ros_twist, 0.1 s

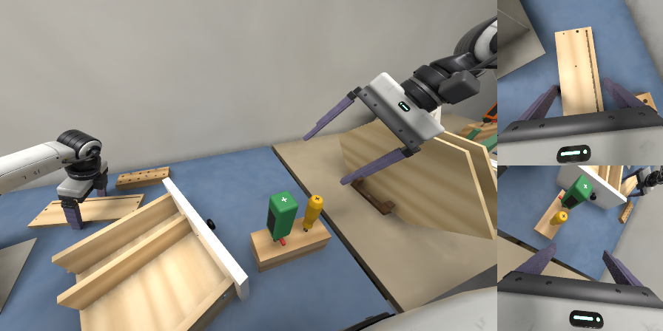R 388 -291 242, 32 46 -83, 78 37 50, 117. L 620 365 17, 9 42 -91, 98 -20 0, 117. Base. Camera 151 -26 469, 73 -23 -64, -30 -95 0

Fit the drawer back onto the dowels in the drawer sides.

right_twist: {linear: {x: 0.000, y: 0.000, z: 0.000}, angular: {x: 0.00, y: 0.00, z: 0.00}}
right_gripper: {position: 0.117}
left_twist: {linear: {x: 0.000, y: 0.000, z: 0.000}, angular: {x: 0.00, y: 0.00, z: 0.00}}
left_gripper: {position: 0.077}
cmd_vel: {linear: {x: 0.000, y: 0.000}, angular: {z: 0.00}}
